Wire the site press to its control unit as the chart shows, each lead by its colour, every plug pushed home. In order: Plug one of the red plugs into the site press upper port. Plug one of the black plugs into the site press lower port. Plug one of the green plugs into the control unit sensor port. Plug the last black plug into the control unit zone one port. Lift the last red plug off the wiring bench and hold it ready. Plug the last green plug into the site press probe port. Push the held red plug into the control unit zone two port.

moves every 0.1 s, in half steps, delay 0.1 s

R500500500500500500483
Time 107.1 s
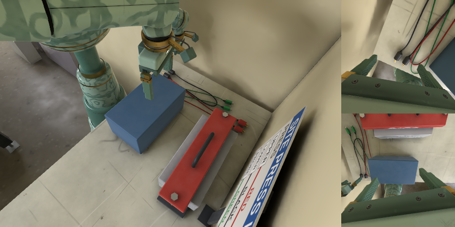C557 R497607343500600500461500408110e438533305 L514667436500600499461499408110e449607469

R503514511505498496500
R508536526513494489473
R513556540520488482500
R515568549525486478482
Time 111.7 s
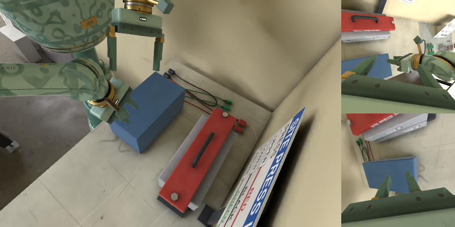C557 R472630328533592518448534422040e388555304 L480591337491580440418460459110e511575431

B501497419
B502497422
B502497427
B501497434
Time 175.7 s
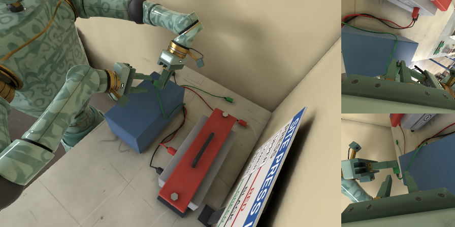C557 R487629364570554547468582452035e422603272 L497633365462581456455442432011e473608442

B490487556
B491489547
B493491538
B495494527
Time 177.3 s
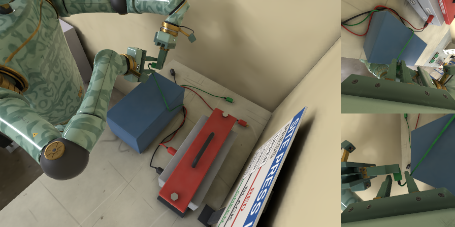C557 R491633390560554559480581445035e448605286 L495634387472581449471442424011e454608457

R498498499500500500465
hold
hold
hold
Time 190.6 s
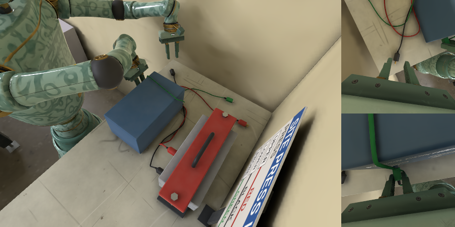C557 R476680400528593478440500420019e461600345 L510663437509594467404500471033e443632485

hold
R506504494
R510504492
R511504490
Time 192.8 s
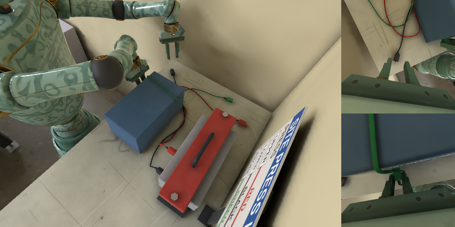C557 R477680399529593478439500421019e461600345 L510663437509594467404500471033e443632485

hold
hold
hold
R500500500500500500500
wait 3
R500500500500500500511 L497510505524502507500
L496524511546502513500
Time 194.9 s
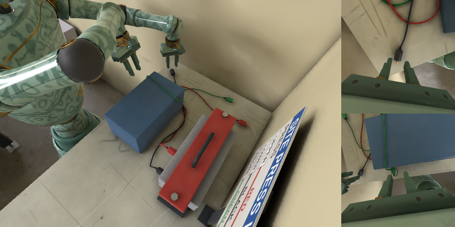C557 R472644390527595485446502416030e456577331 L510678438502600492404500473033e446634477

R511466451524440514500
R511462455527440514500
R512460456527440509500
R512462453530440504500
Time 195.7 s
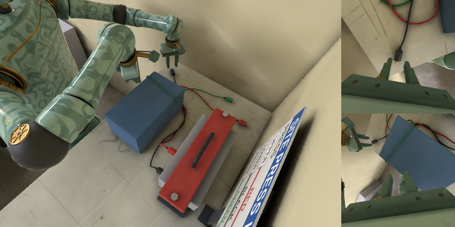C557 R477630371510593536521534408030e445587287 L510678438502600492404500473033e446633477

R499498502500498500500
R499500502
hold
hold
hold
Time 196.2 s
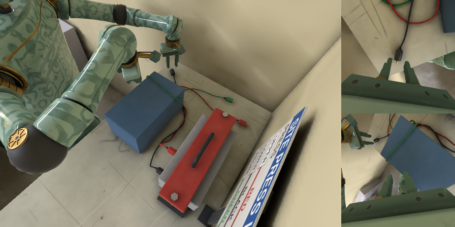C557 R477630371509592537523534409030e444588285 L510678438502600492404500473033e446633477

hold
L500516500
L501532498
L499540497
L500538500
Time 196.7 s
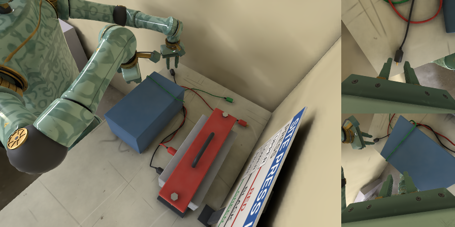C557 R477630371509592537523534409030e444588285 L510681438502600492404500473033e446635476

L498532499
L498522499
L498510499
hold
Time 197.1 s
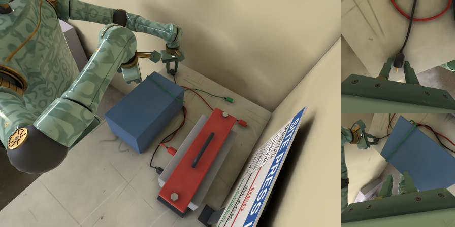C557 R477630371509592537523534409030e444588285 L510688438502600492404500473033e445638475

L500500500
L499500502502498501467
hold
L498498499500500500500
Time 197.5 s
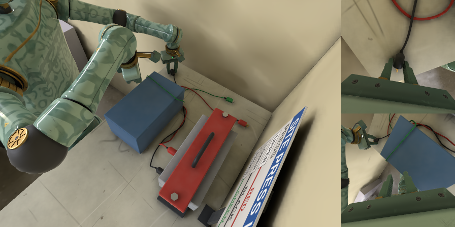C557 R477630371509592537523534409030e444588285 L510689438502600492404500472023e445638475

hold
hold
hold
L504466493
L512432484
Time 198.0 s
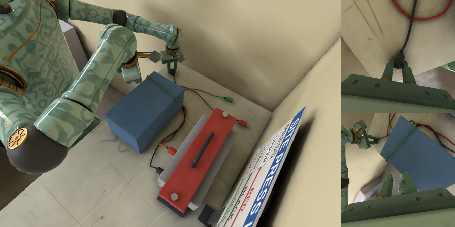C557 R477630371509592537523534409030e444588285 L510688438502600492404500472022e445638475

L530410462
L541408443
L546412434500508496500
L546422439500516488500
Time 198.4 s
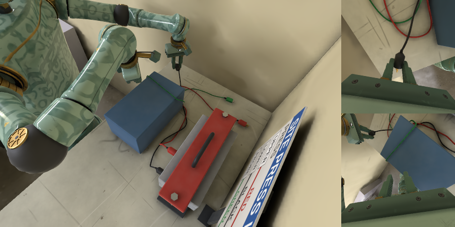C557 R477630371509593537523534409030e444588285 L517670429502600492404499473022e450628466

L541438450500532477500
L536448459501546471500
L531458467502552469500
L527462470503546472500
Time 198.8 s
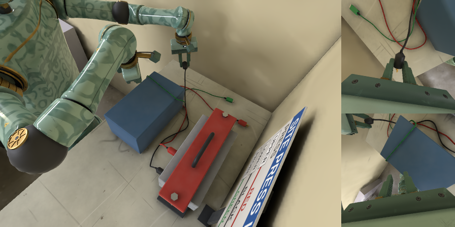C557 R477630371509593537523534409030e444588285 L525658419515598491401515498022e453619456

L517476482502528480500
hold
hold
hold
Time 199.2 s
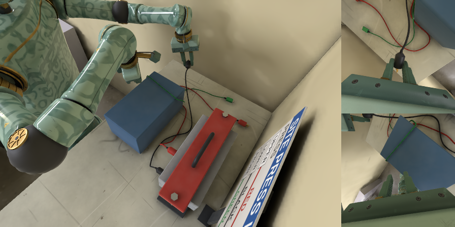C557 R477630371509592537523534409030e444588285 L528654416524596489405526516022e453619456

hold
hold
L507476497
L515456495
L517448494
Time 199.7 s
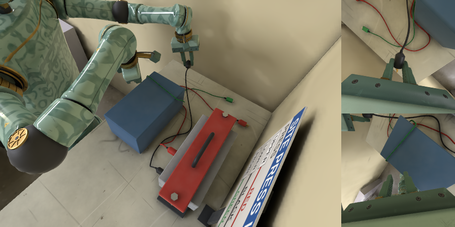C557 R477630371509592537523534409030e444589285 L529653416524596489405526515022e454618455

L513458494
L507474497
L502490501
hold
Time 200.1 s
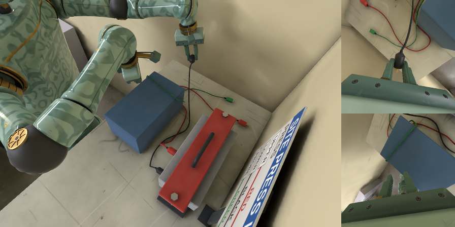C557 R477630371509592537523534409030e444588285 L532644414524596488405526515022e454610449

hold
hold
B500500497
B501498486
B502497470
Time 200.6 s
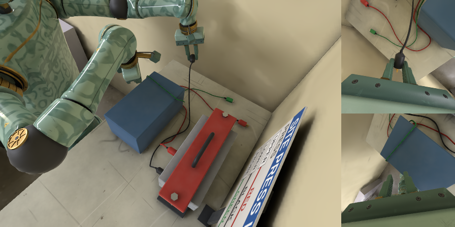C557 R477630371509592537522534409030e443588285 L532644414524596488405526516022e454610449

B503495454
B504493441
B505493434
B505493433
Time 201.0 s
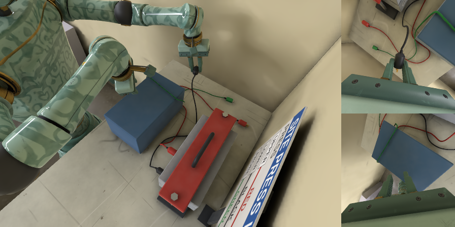C557 R475630355513593535511534407030e431588274 L535644392523596485407526527022e462610435

B504493438
B503494449
B502496463
B501498481
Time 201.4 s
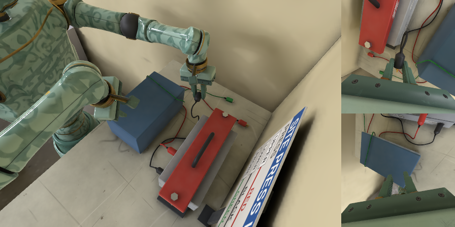C557 R468630331520592533493535406030e409588260 L534644356520596482414526544022e471610412

hold
hold
hold
hold
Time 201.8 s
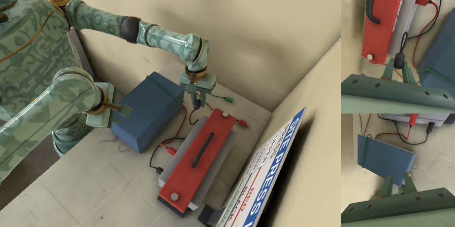C557 R467630330520592532492534406030e408589259 L533644353519596481415526546022e471610411

hold
hold
R516494496505506496500 L478494482492526502500
R536486491511512490505 L456488464485554505500
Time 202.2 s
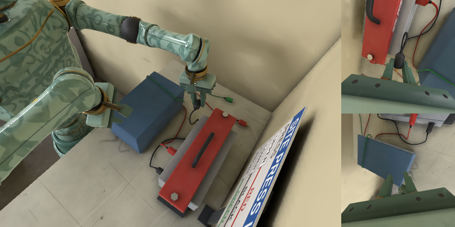C557 R467630329520592532492534406030e408588259 L533644353519596481415526546022e471610411

R554480488515518486500 L447486457481566505500
R564478487519522484503 L447484457477566503500
R569480486522522483500 L445486455475564499500
R570482488522522483500 L445484455473564495500
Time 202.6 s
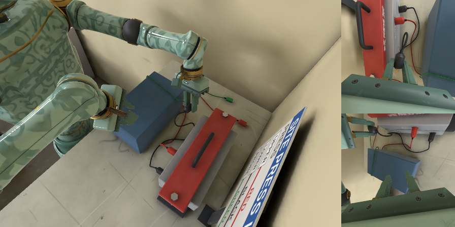C557 R477626327532587538484544412038e407591258 L523642344506593464440532573022e472614413

R556486492517516487500 L447484457469562493500
R541492494512510491500 L446482458467560492500
R525500494 L446482458465558488500
R515506495501502498503 L446482458463556487500
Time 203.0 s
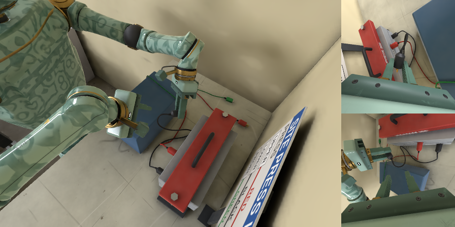C557 R489624325544578544479557420038e409595258 L512639336490584446478551583022e471620414

R511514502 L449484460464552486500
R509518508 L455484466467544485500
R507512509 L471488478477528491500
hold
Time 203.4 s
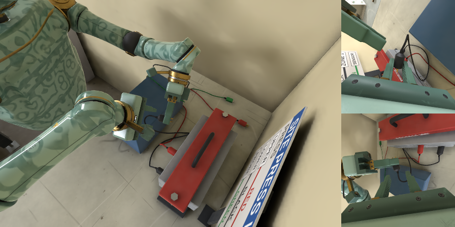C557 R492627325545578544478557421041e411597259 L501635327474569432516572567022e469627411

hold
hold
hold
hold
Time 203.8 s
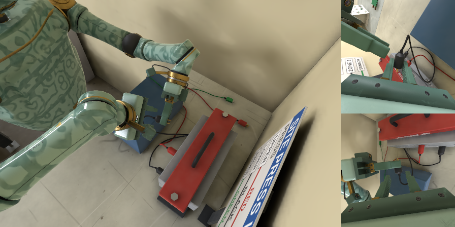C557 R492627325545578544479557421041e411597259 L501635326473568432518573565022e469627411

hold
hold
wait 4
R508518510498500499500
R519536518496500500500
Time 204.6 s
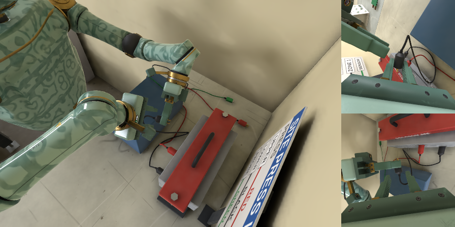C557 R492627325545578544479557421041e411597259 L501635326473568432518573566022e469627411

R522542522
R518530517
R508516510
hold
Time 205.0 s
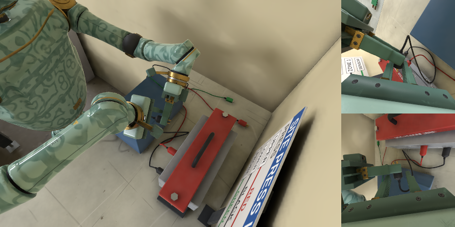C557 R497634329545579542479556420041e415599262 L501635326473568432518573566022e469627411

hold
R500498500500500500460
hold
hold
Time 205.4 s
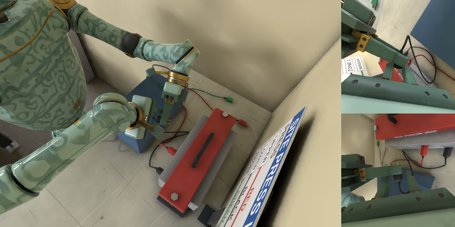C557 R497635329545579542479556420029e416600262 L501635326473568432518573566022e469627411

hold
hold
L497500501
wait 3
B496502500
B486508502
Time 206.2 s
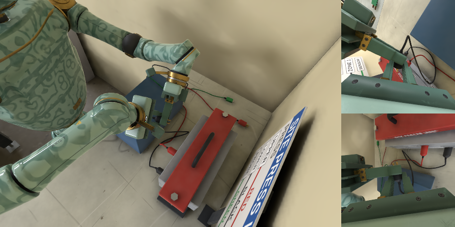C557 R497635329545579542479556420022e416600262 L501635326473568432518573566022e469627411

B474515504
B466520505
B466520506
B473515505
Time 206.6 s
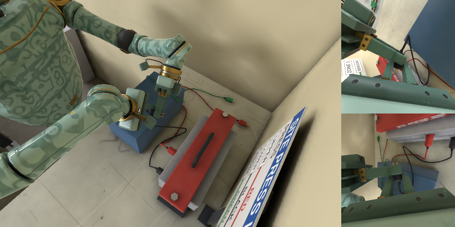C557 R490635338544579543479556419022e409600270 L494635335473568431517573566022e461627420

B486507502
hold
hold
hold
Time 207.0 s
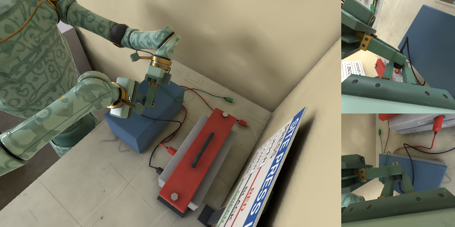C557 R484635345544579543480555419022e405600276 L488635342474568431517573566022e455627426

hold
hold
hold
hold
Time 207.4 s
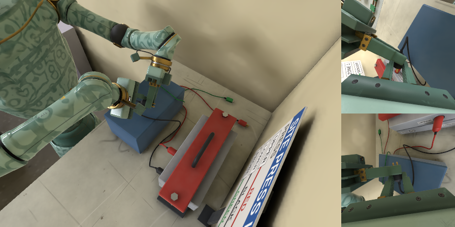C557 R484635345544579543480555419022e405600276 L488635342474568431516573566022e455627426

hold
hold
L497498501500500500522
hold
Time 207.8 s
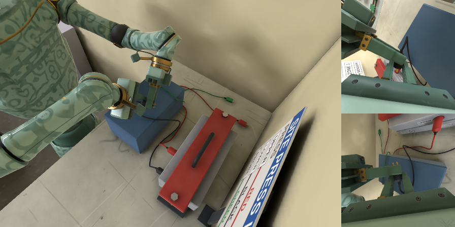C557 R485635345544579543480555419022e405600276 L488635342474568431516573566022e455627426

hold
R497500501
hold
L500500500
L501496503
L506478525
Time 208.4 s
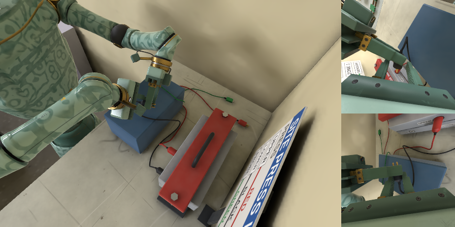C557 R485635345544579543480556419022e405600276 L488635342474568431516573566044e455627426

R496496502 L516458551500498500500
R480480509491498499500 L516456582505490508500
R459460518481496500500 L511464602512478519500
R437440528471492501500 L502480613518466529500
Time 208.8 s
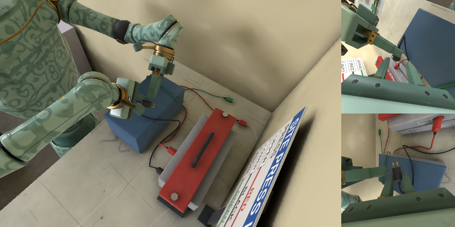C557 R483633345544579542481554418022e404598276 L491629351475568431513573567044e458625433

R423432535466490503500 L497492615522456534500
R414440546465490505500 L493502613524452538500
R413454560464488506500 L493504613523450539500
R412472573463488508500 L493506613523448539500
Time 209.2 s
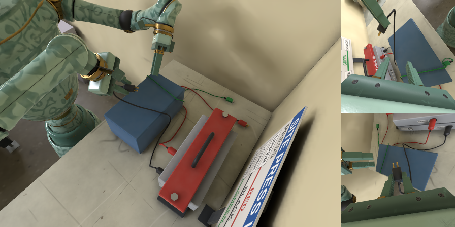C557 R469621352541587526485535407022e404583281 L491626374479572434477561575044e460626454

R414486581463488508500 L492506614521448538500
R417506583467488508500 L494504608521450536500
R424524580473490507500 L494502599518454532500
R448558564484494504500 L496502581515460525500
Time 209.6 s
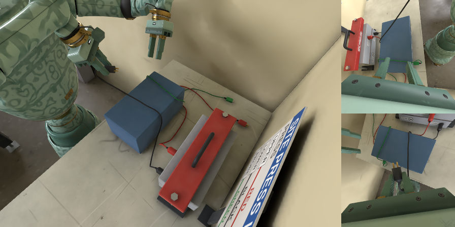C557 R452618368536593506492509401022e409568297 L490628397483577439436539566044e457623476

R471590545 L495504562511470521500
R490612529501498503500 L497502536509482512500
R499616521 L500500512504494505500
R501616514
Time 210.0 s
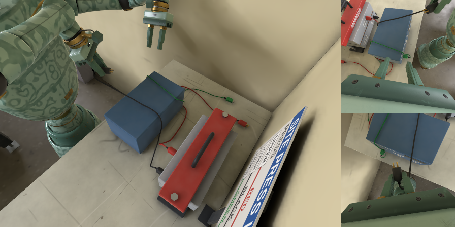C557 R444635379533594499495501400022e417571309 L489628411485580442418523552044e453620487

R499616509
R499608506
R501594503501502498500
R513576510502524501500
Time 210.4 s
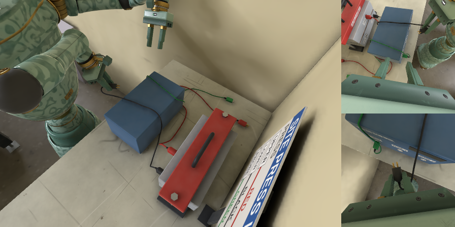C557 R445659382533594500495501400022e425584314 L489628411485580442418523552044e453620488

R527560521501548503500
R537552527501564503500
R541550525501566498500
R539542509500556496500e513546545
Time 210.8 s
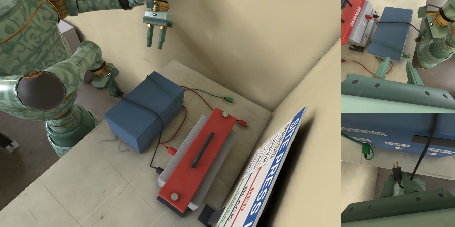C557 R450673385530595491467501406022e430594324 L489628411485580442418523552044e453620487

R535532493500542496500e507536523
R521518489501526498500e503522507
hold
R501500498
